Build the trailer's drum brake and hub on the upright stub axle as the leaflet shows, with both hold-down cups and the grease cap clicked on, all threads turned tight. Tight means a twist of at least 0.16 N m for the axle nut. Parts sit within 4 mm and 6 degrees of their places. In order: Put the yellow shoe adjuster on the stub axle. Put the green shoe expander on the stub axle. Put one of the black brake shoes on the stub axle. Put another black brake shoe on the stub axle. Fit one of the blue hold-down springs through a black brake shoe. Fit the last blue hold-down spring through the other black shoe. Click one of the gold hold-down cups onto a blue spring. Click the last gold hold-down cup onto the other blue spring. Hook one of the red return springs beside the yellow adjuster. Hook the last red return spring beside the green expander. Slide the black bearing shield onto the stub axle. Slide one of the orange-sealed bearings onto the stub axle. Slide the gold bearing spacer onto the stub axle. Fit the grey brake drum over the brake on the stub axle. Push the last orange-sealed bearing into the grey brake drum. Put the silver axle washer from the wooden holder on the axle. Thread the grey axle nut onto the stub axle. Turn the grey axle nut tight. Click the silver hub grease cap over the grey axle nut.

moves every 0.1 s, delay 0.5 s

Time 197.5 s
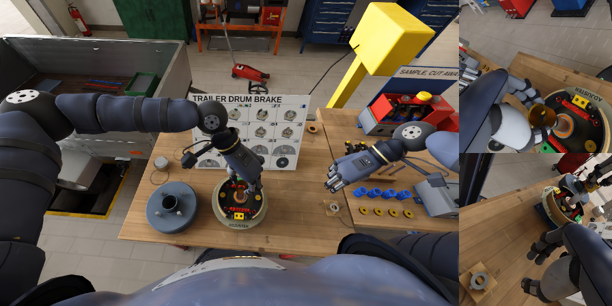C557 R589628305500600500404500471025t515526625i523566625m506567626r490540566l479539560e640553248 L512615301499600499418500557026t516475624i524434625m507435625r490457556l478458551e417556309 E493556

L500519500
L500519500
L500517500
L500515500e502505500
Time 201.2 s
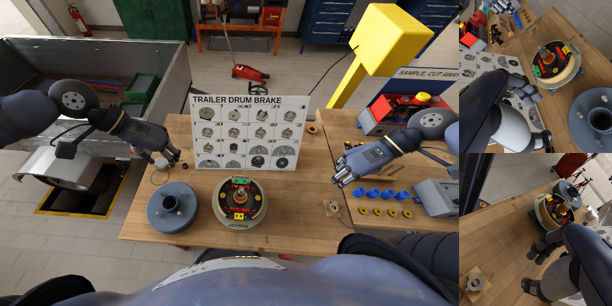C556 R590618305500600500404500471025t515526625i523566625m506567626r490540566l479539560e640553245 L455603314500600500400500506043t515482624i523424625m507424626r490460566l478460559e371549267 E493556

B483500500
B467500500
B457500500
B456500500
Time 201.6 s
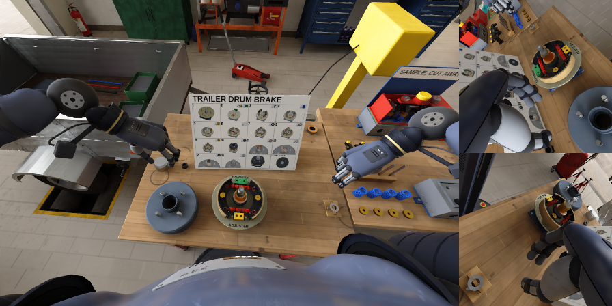C557 R589617305500600500404500471025t515526625i523566625m506567626r490540566l479539560e640554244 L455602314500600500400500506043t515482624i523424625m507424626r490460566l478460559e371548267 E493556

B463500500
B478500500
hold
hold
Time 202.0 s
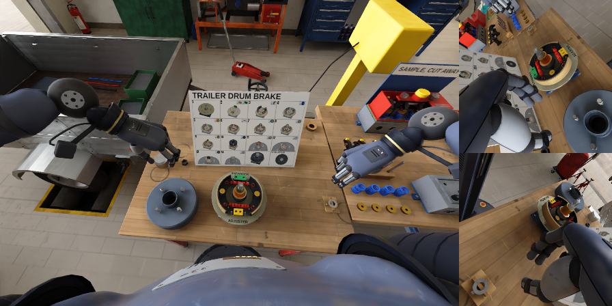C557 R590618304500600499404500471025t515526625i523566625m506567626r490540566l479539560e640554242 L455603313500600499400500506043t515482624i523424625m507424626r490460566l478460559e372548265 E493556

hold
hold
hold
hold
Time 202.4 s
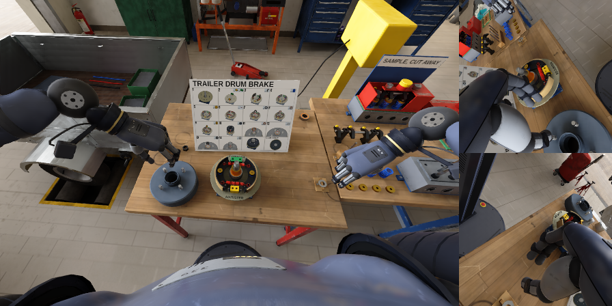C556 R589617306500600501404500471025t515526625i523566625m506567626r490540566l479539560e640554247 L455602315500600501400500506043t515482624i523424625m507424626r490460566l478460559e371548270 E493556

hold
hold
hold
hold
